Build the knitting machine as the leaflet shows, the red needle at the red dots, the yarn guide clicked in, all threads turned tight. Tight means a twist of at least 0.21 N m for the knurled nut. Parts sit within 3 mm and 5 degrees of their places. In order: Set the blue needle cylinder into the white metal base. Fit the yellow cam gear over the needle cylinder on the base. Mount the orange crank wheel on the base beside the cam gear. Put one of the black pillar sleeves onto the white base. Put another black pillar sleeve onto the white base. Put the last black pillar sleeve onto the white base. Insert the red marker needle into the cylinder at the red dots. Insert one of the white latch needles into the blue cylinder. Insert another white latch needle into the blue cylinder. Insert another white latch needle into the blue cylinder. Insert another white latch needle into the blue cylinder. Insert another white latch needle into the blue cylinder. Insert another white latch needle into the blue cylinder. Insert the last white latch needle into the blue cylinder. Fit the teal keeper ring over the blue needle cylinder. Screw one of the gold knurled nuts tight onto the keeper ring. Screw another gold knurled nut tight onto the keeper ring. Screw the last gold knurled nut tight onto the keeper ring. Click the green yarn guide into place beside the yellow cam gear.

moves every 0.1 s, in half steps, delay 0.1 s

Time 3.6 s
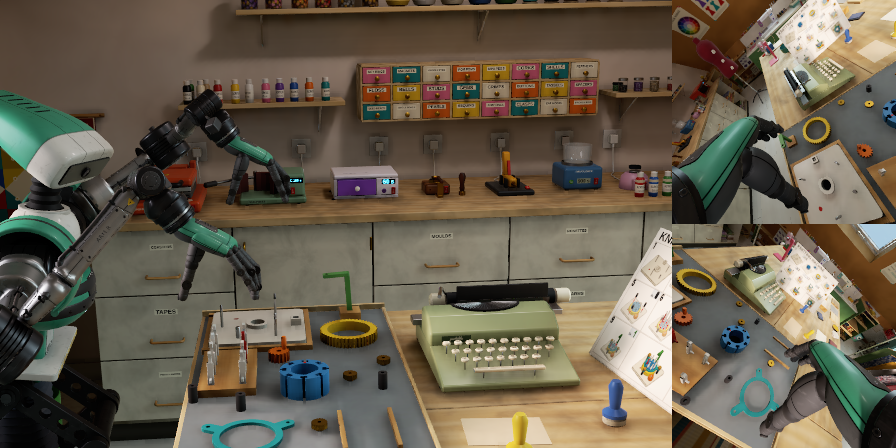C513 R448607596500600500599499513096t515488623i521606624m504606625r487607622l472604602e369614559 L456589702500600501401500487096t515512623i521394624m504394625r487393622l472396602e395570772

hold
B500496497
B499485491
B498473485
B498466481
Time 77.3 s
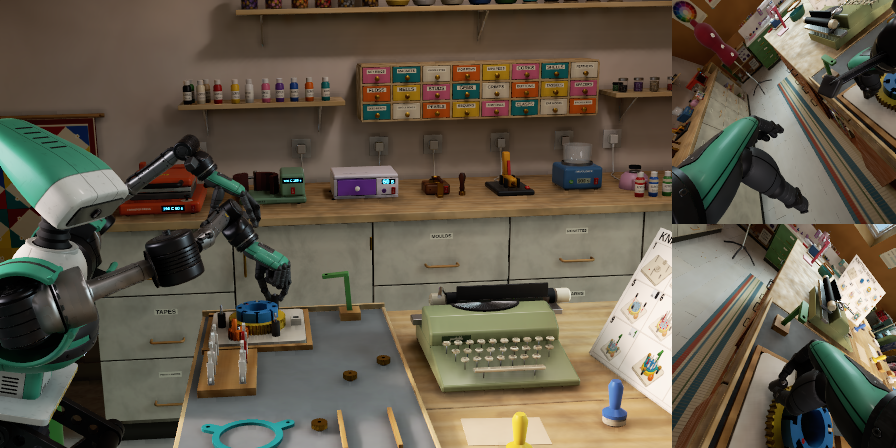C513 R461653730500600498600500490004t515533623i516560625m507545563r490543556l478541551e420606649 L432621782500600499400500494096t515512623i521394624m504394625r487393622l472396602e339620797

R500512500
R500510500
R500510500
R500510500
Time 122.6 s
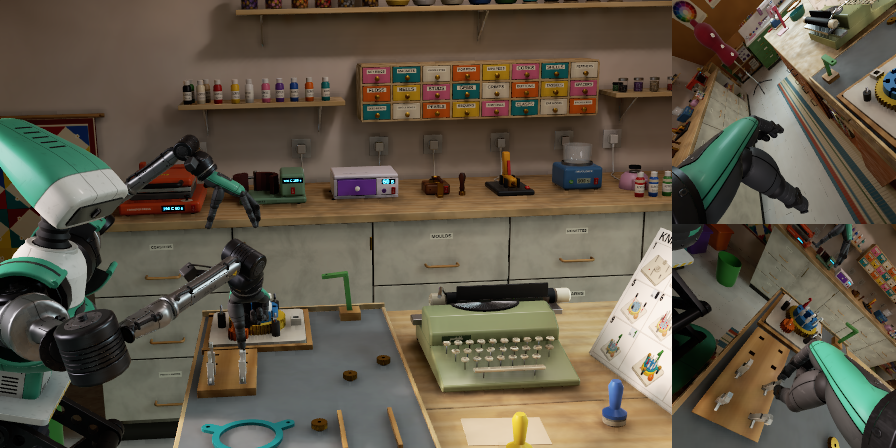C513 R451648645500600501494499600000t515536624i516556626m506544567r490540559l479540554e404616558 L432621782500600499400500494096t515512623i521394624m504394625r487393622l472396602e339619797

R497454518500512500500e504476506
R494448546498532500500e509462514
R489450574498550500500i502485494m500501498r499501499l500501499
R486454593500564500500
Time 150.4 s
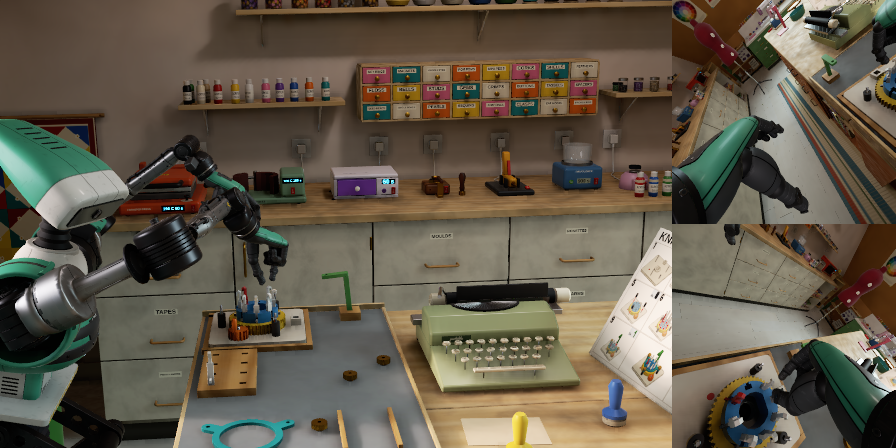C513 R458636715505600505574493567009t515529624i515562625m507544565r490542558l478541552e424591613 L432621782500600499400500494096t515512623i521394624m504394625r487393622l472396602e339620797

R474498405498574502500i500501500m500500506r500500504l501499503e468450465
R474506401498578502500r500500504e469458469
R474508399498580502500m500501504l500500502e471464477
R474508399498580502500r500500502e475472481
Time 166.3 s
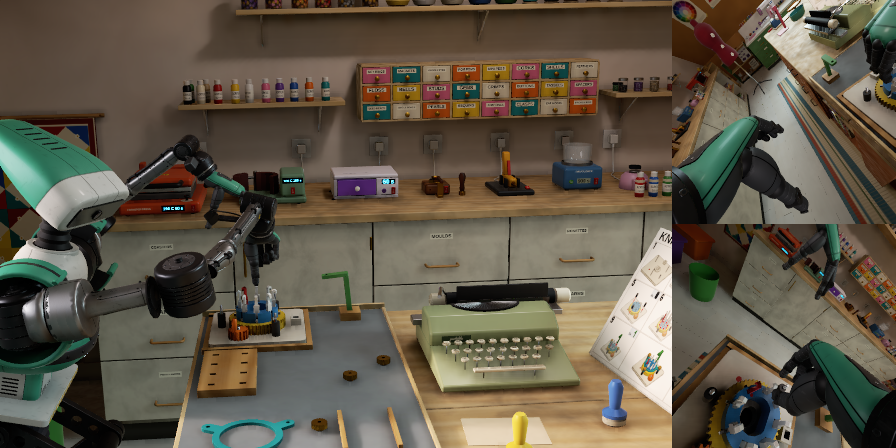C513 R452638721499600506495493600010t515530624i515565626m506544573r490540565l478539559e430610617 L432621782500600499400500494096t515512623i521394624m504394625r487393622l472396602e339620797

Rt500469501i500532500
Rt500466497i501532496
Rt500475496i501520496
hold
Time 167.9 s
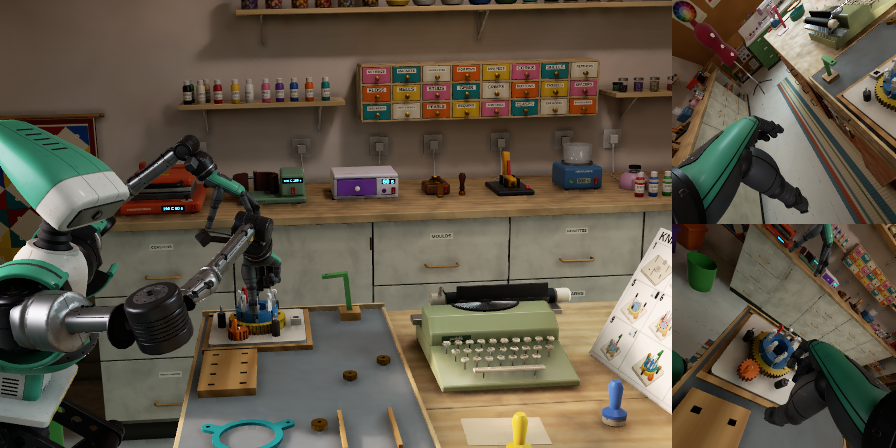C513 R455641685501600506502494600042t515504625i516578610m506544574r490540566l478539559e423615582 L432621782500600499400500494096t515512623i521394624m504394625r487393622l472396602e339620797

R507530378498506502500t501511484e442522415
R507528378496506500500t500509489i500496500e439518425
R507528380496506500500t501509495i500498500e437520433
R509526380498506502500t501510499e435514441
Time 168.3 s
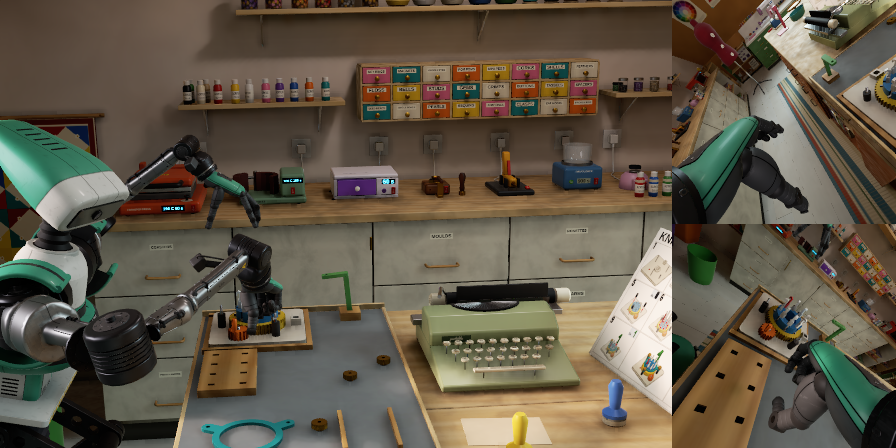C513 R457648656501600504508496600024t516517608i517568608m506544574r490540566l478539559e411619563 L432621782500600499400500494096t515512623i521394624m504394625r487393622l472396602e339620797

R509526380498506502500t501503500
R507526380498508500500t500502500
R507528382496508500500t500502500
R509528382496506502500t500501499i500498499
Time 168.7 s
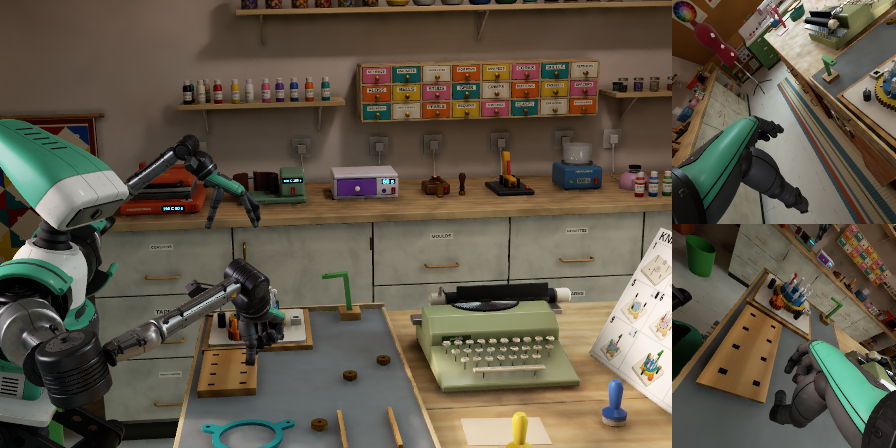C513 R459654630501600502513497599016t517524607i517567608m506544574r490540566l478539559e396622551 L432621782500600499400500494096t515512623i521394624m504394625r487393622l472396602e339620797

R509528382498506502500t501503498i501495498m500500498r500500498l501500499
R507526388498506500500t500501500i500501500m500499500r500500501l501500500
R506528414498506500500i499502501m500500501r500500501
R504528446i499502501l500500501
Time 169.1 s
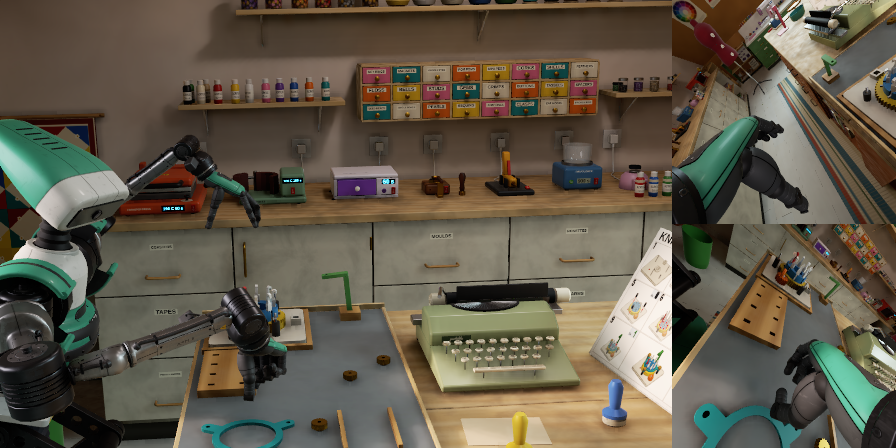C513 R460660605501600501518499598012t517527606i518564607m507544573r490540565l479539559e384623545 L432621782500600499400500494096t515512623i521394624m504394625r487393622l472396602e339620797

R501518476
R500506494
R500500500
hold
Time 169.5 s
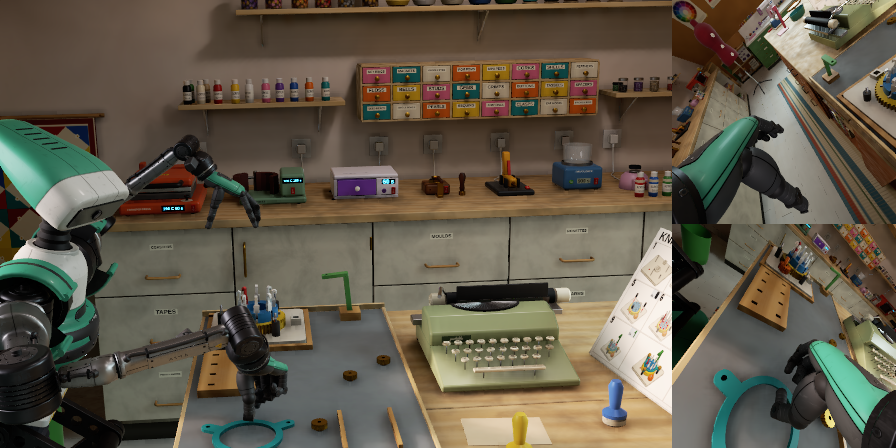C513 R461664597501600500519500598013t517527607i517566608m507544574r490540566l479539560e382624544 L432621782500600499400500494096t515512623i521394624m504394625r487393622l472396602e339620797

R500502500
R500514500
R500526500
R500528500
R500522500
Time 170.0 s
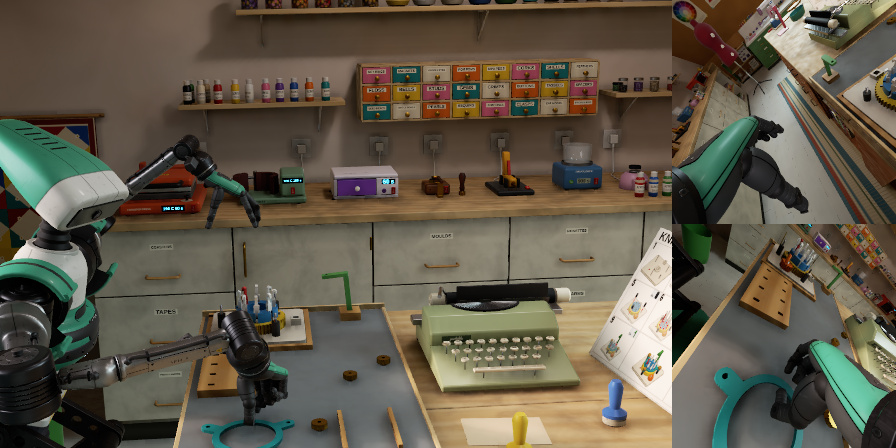C513 R461667597500600500519500598013t517527607i517566608m507544574r490540566l479539560e382624544 L432621782500600499400500494096t515512623i521394624m504394625r487393622l472396602e339620797

hold
R500502500
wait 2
Rt501505500i501495501
hold
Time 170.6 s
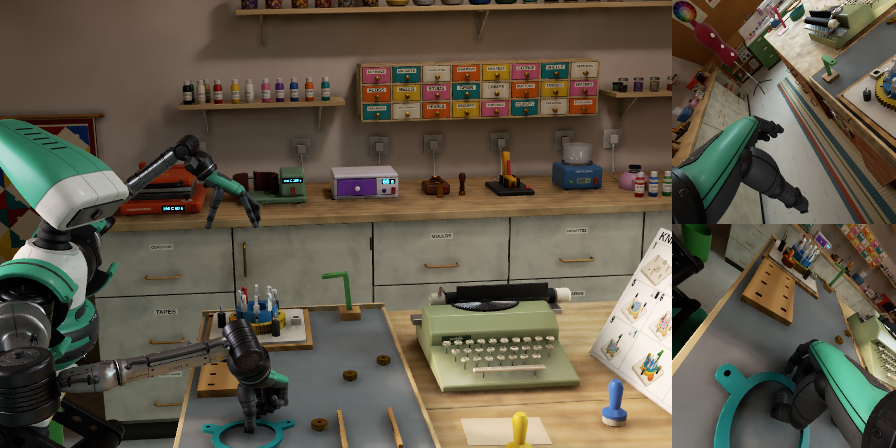C513 R461670597501600500519500598013t517527607i517566607m507544574r490540566l479539560e382625544 L432621782500600499400500494096t515512623i521394624m504394625r487393622l472396602e339620797

hold
Rt500502500i500495500
Rt500502500i500495500
Rt500502500i501495500
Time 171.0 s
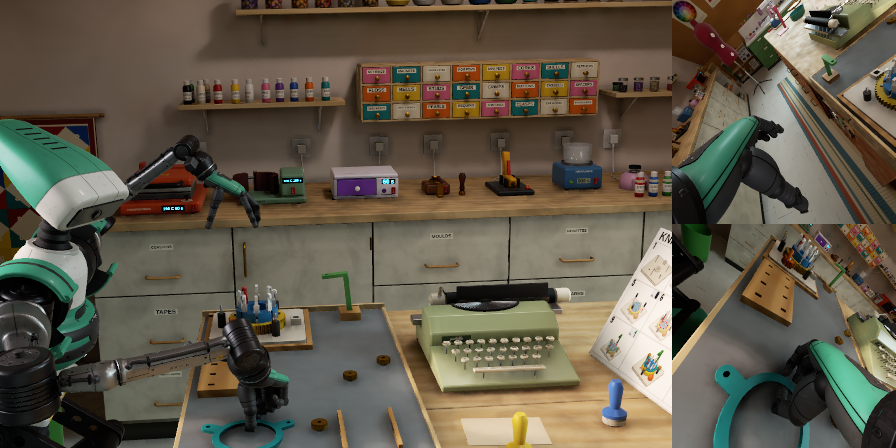C513 R461670598501600500519500598006t518532607i518562608m507544575r490540566l479539560e382625545 L432621782500600499400500494096t515512623i521394624m504394625r487393622l472396602e339620797

Rt500503500i501495500
Rt500503500i501495500
Rt500499499i500499499
Rt501504496i501494496m500500498r500500498l500500499
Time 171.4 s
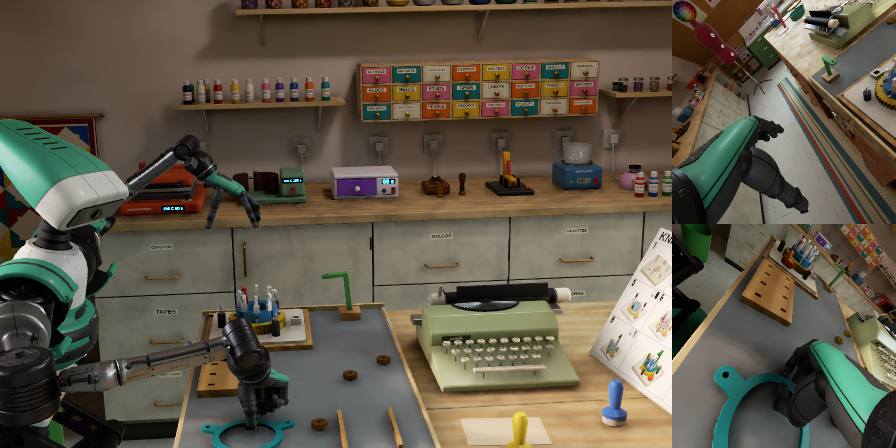C513 R461670598501600500519500598001t518534607i519557609m507544575r490540566l479539560e382625544 L432621782500600499400500494096t515512623i521394624m504394625r487393622l472396602e339620797

Rt501511493i502489493m500500497r500500497l500500497
Rt501514492i502487492m500500497r500500497l501500497
Ri502487492m500500497r500500497l501501497
Rt501515492i501486492m500500497r500500497
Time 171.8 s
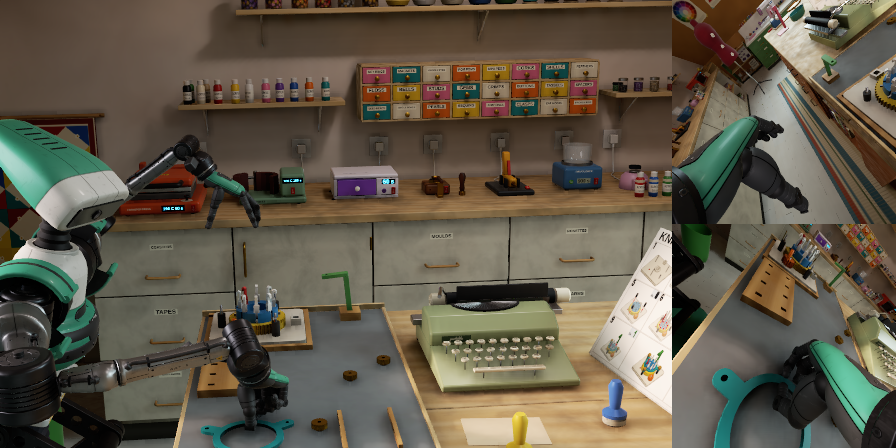C513 R461670597501600500519500598001t518535606i520557607m507544571r490540563l479539557e382625544 L432621782500600499400500494096t515512623i521394624m504394625r487393622l472396602e339620797

Rm500500497r500500497l500500498
Rm500500497r500500497l500500498
hold
Rm500500497r500501497l500501498
hold
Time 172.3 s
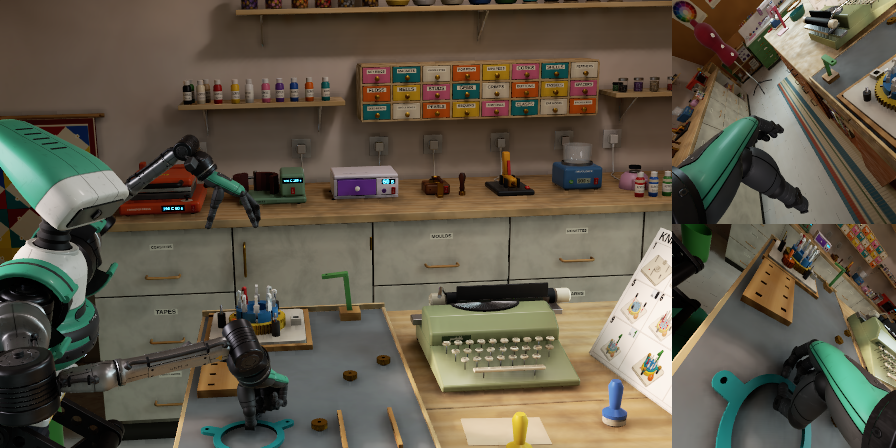C513 R461670597501600500519500598001t518535606i520557608m507544567r490540559l479540554e382625544 L432621782500600499400500494096t515512623i521394624m504394625r487393622l472396602e339620797

R500490500m500500497l500501498
R500470500r499501499
R499458522500504500500
R495462558500510500500t502515491i501486491m500501499r500501499l500501499
